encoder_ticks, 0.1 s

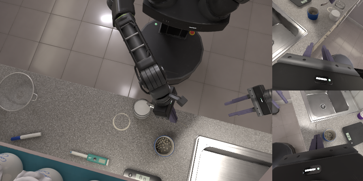R joints 10 59 61 59 -54 65 -49, 696 37 160, 30 46 -83, 95 -14 27, 2. L joints -2 23 -29 90 40 63 -104, 589 266 116, 33 -58 -74, -86 -50 1, 37. Torso joints 557. Camera 799 -90 968, -21 -5 -98, -25 97 0
2166,2722,2743,2722,1436,2791,1486,2,2024,2315,1716,3076,2500,2763,863,37,557

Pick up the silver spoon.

2132,2773,2758,2682,1447,2809,1351,0,2024,2315,1716,3075,2501,2764,862,37,557
